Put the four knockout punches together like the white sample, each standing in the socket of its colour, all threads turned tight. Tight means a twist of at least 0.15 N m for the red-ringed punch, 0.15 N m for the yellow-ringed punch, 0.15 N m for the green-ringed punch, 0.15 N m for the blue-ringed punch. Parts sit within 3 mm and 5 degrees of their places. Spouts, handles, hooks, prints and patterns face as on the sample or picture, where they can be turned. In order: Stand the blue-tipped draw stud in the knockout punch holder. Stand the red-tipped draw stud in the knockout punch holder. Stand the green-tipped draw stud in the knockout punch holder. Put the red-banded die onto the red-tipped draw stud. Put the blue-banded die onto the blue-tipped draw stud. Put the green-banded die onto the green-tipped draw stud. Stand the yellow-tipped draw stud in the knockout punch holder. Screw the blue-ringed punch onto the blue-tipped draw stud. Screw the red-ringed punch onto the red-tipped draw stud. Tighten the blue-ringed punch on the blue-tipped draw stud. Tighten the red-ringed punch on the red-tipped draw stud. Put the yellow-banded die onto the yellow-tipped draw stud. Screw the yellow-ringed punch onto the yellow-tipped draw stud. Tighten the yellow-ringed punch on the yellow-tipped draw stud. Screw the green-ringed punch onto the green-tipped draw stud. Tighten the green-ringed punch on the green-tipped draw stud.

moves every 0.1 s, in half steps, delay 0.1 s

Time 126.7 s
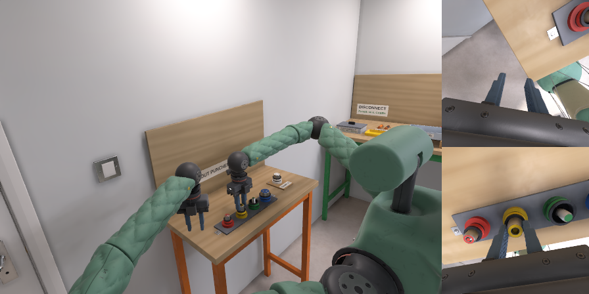C520 R509659486500600500581500559027e616594552 L465647438500600500600500499035e427611320

R504496501500612500500
R506496499500610500500
R506496499501610498500e494472488
R506496499501610498500
R506496499500610500500e494468485
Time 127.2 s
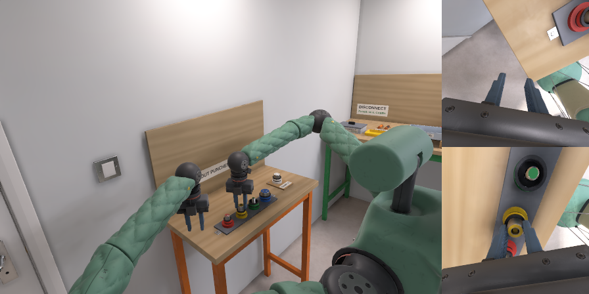C520 R509659486500600500591500459027e617585549 L465647438500600500600500499035e427611320

R506496499498610499500
R506496499500608497500e490466483
R506496499500610497500
R504496498500610500500e490466480
R506496499500610500500
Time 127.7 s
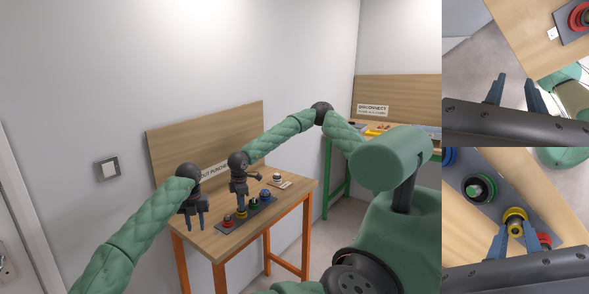C520 R509659486500600500510500400027e618574544 L465647438500600500600500499035e427611320

R506496499498610499500e490462477
R504496498498608499500
R504496498501610498500
R504496498501610498500e484456468
R504496498498610499500
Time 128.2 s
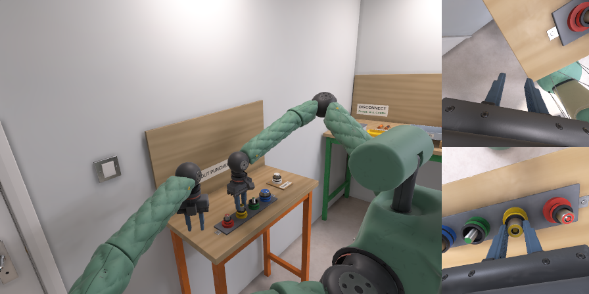C520 R509659486500600500419500441027e617562538 L465647438500600500600500499035e427611320

R504496498498612499500e485454464
R506496499500610500500
R504496498500600500500
R504496498501586498500
R506496499500552497500
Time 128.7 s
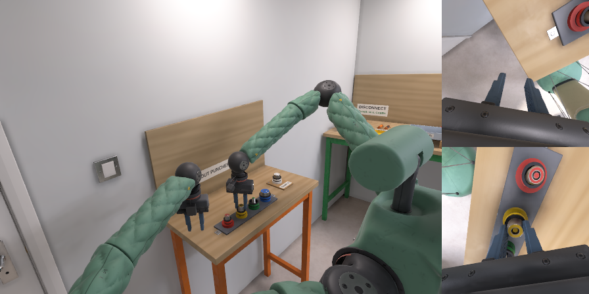C520 R509659486499600500406499535027e616548527 L465647438500600500600500499035e427611320

hold
hold
hold
R506496499500498500510
hold
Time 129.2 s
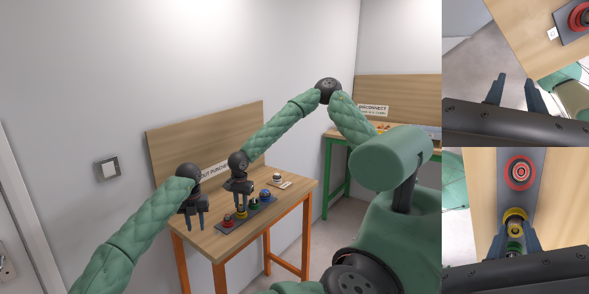C520 R509659486499600500413499549027e615545524 L465647438500600500600500499035e427611320

hold
hold
hold
hold
R501498498500480500500
R501498498500446500500e491534526
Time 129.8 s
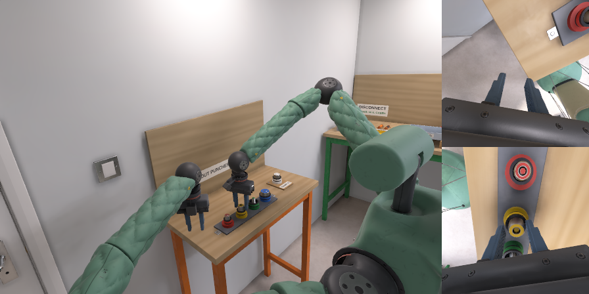C520 R509659486500600500412500548037e616545524 L465647438500600500600500499035e427611320

R502498501500418500500
R504498501500402500500
R504498501500392500500e496562545
R503498500500388500500
R501496498500388500500
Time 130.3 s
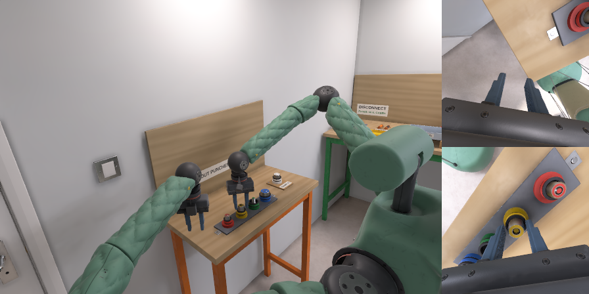C520 R509659486500600500403500474037e617556533 L465647438500600500600500499035e427611320

R501498498500388500500e492558534
R503498500499388502500
R503498500499390502500e494552528
R504498501500392500500
R503498500500390500500
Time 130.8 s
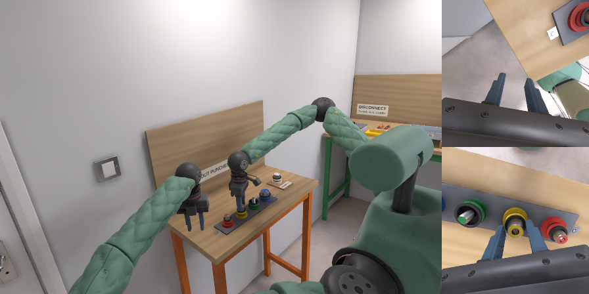C520 R509659486500600500474500403037e618570542 L465647438500600500600500499035e427611320

R503498500500392500500e490548520
R503498500500390500500
R501496498500390500500e491542516
R503498500500390500500
R503496500499390502500e492542514
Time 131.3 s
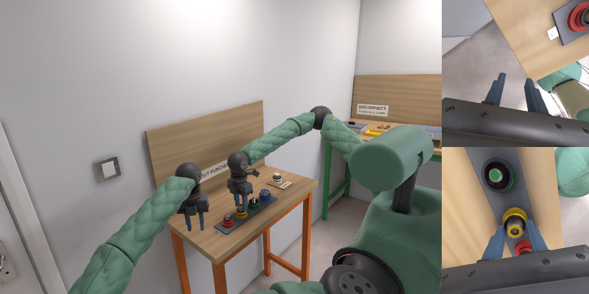C520 R509659486501600500571500429037e617581547 L465647438500600500600500499035e427611320

R503498500499392502500
R503498500500392500500e490540513
R503498500500388500500
R503498500500388500500e490538510
R503498500500388500500
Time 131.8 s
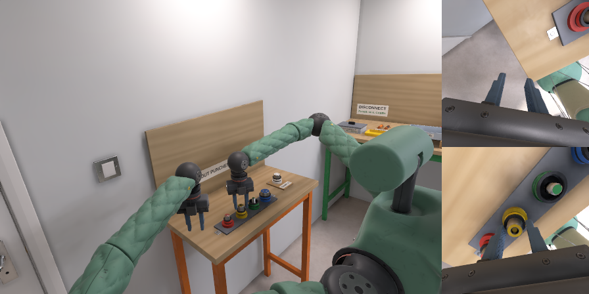C520 R509659486500600500597500525037e617590551 L465647438500600500600500499035e427611320

R503496500500390500500e490532507
R503498500500388500500
R503498500500396500500
R503500500500408500500e491530506
R503498500500430500500
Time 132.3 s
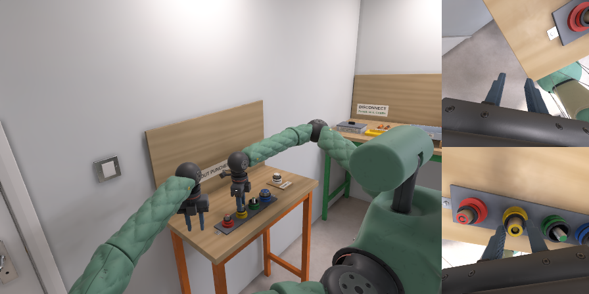C520 R509659486500600500528500596037e616599553 L465647438500600500600500499035e427611320

R503496500500468500500
hold
R503496500502500501500
hold
hold
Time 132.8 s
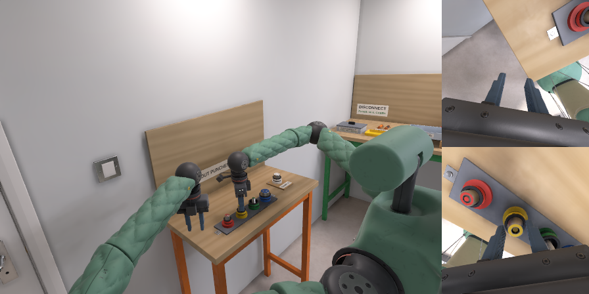C520 R509659486500600500497500600037e616600553 L465647438500600500600500499035e427611320

R503498500500500500463
hold
hold
hold
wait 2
R503498500500520500500
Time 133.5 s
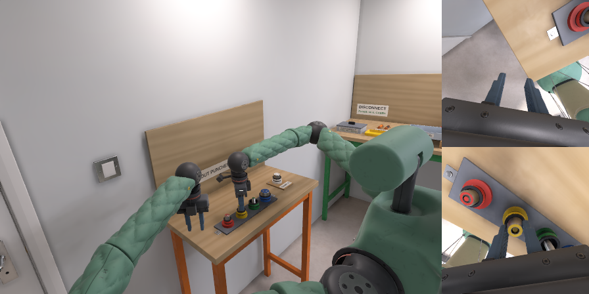C520 R509659486500600501497499600027e615600553 L465647438500600500600500499035e427611320

R503498500500554500500
R503498500500582500500e496484495
R503498500500598500500
R503498500500608500500e498476493
R503498500500612500500
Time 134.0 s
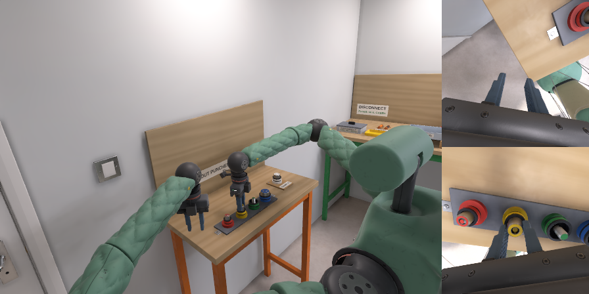C520 R509659486500600500550500587027e616597552 L465647438500600500600500499035e427611320

R503498500500610500500e496476492
R503498500500608500500
R504498501500610500500e496474489
R504496501501610498500
R504496501501608498500
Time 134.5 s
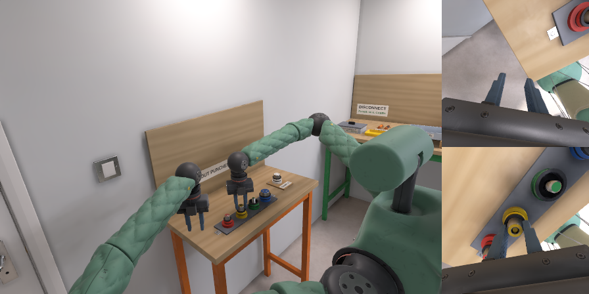C520 R509659486500600499600500499027e617588550 L465647438500600500600500499035e427611320

R504496501501612498500e494470488
R506496499500610500500
R506496499500610500500e495466484
R506496499501612498500
R506498499500612497500e490464480
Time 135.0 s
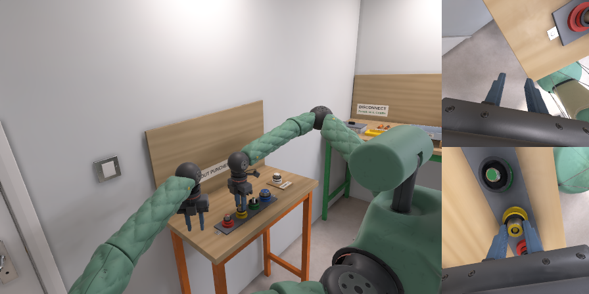C520 R509659486499600500551500414027e618579546 L465647438500600500600500499035e427611320

R506498499498610499500
R506496499498612499500
R506496499500612497500e488460476
R504498498501612498500
R504496498501612498500
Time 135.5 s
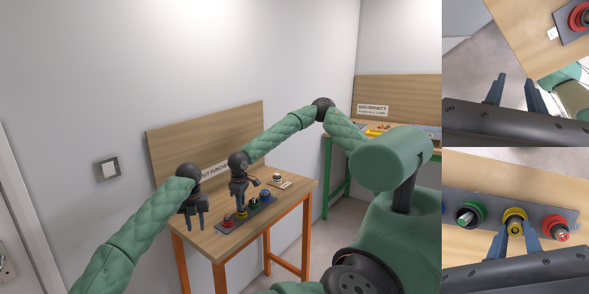C520 R509659486500600499451499413027e618567541 L465647438500600500600500499035e427611320

R504496498500608500500e486458469
R506498499498612499500
R504496498500610500500
R504496498500604500500e483454460
R504496498498592499500
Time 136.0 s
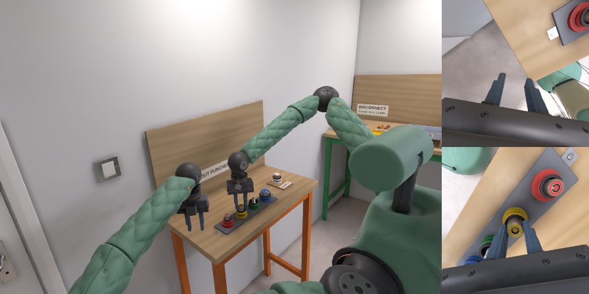C520 R509659486499600500400499500027e617553531 L465647438500600500600500499035e427611320

R504496498500568497500
R504496498501530498500
R504496498500508500500
hold
hold
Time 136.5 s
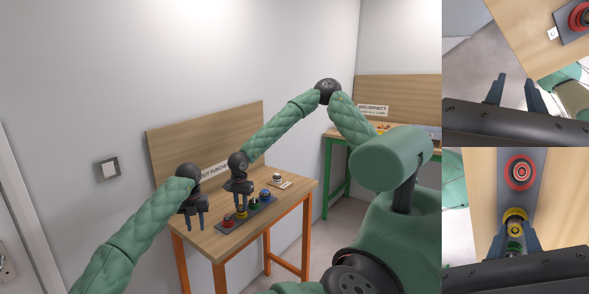C520 R509659486500600501412499548027e615546524 L465647438500600500600500499035e427611320

R504496498498498499510
hold
hold
hold
R503498500500500500500
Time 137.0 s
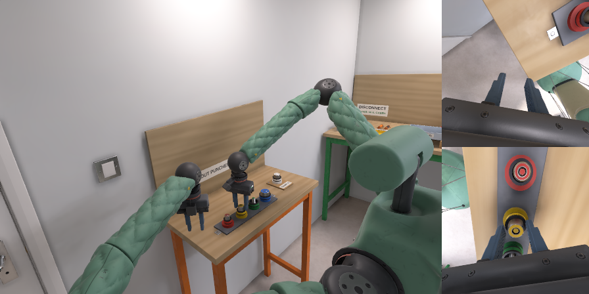C520 R509659486500600500412500548037e615546525 L465647438500600500600500499035e427611320

hold
R502498501500480500500
R503498500500446500500
R504498501500416500500
R504498501500400500500e496556542
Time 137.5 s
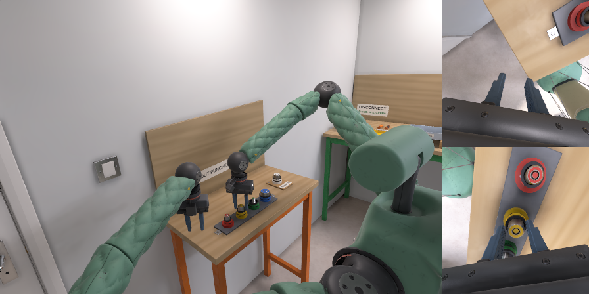C520 R509659485500600500402500522037e616549528 L465647438500600500600500499035e427611320

R503498500500394500500
R501496498500390500500
R503498500499390502500e495558536
R503498500499390502500
R503498500500388500500
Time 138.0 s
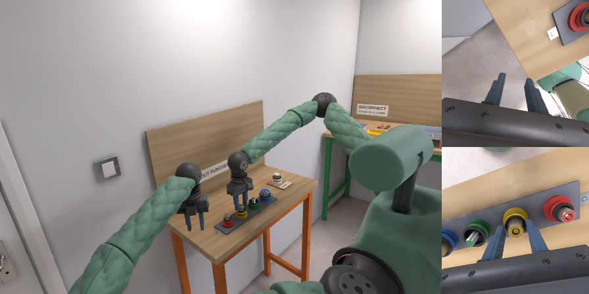C520 R509659486500600500430500429037e617563538 L465647438500600500600500499035e427611320

R503498500500390500500e491554526
R503498500500390500500
R503496500500390500500e492548521
R503498500499390502500
R503498500499388502500e491546518
